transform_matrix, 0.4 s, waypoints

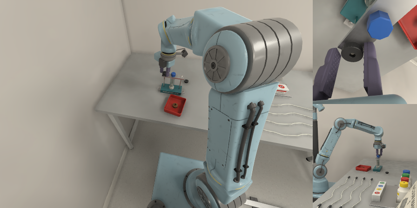R 491 245 125, 0 -1 -100, -61 -79 0, 33. Camera 13 200 490, 60 12 -79, 20 -98 0
matrix: 0.792 -0.611 0.002 0.491 -0.611 -0.792 -0.007 0.245 0.006 0.004 -1.000 0.125; gripper: 0.033

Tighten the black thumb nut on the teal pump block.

matrix: 0.984 -0.179 0.004 0.498 -0.179 -0.984 0.001 0.245 0.004 -0.001 -1.000 0.125
